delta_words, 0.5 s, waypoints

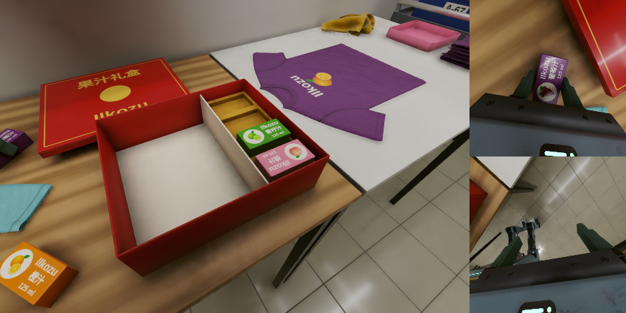R 365 98 92, 0 100 0, 100 0 -5, 110. L -483 313 303, 8 95 29, 97 0 -26, 52. Base. Head 3 49. Camera 339, 0 75 66, 100 0 0

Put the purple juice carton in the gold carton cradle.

L left 1 up 8 near 2 close 10 B500500500
